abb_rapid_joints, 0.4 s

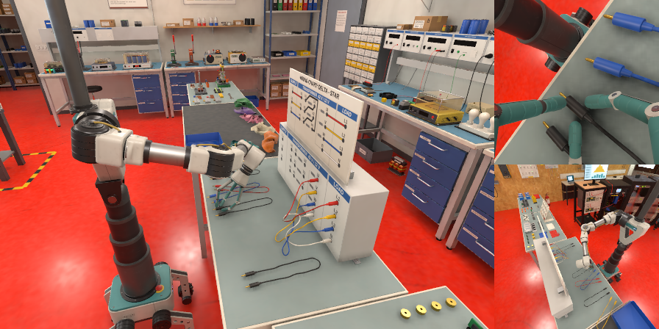R joints 78 14 -101 77 112 -93 57, 437 -18 816, -61 -6 -79, 79 7 -61, 26, tips 0 -20 199, 17 8 199, -18 8 199. Torso joints 393. Base. Camera 270 -1081 1619, 24 85 -48, 96 -28 -1
MoveAbsJ [77.9,14.0,-101.3,77.1,112.3,-93.4,57.0], vmax, fine, tool0;
g_MoveTo 26.2;
Set_thumb [0.0,-20.5,199.4];
Set_index [17.0,7.8,198.9];
Set_middle [-17.5,8.1,198.8];
Set_torso [392.6];
Set_base [0.0,0.0,0.0];

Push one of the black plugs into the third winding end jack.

MoveAbsJ [77.7,14.0,-101.4,77.1,112.1,-93.3,57.0], vmax, fine, tool0;
g_MoveTo 11.9;
Set_thumb [0.0,-20.8,199.8];
Set_index [-9.2,-5.6,187.8];
Set_middle [8.6,-4.9,187.7];
Set_base [-0.1,0.2,0.0];
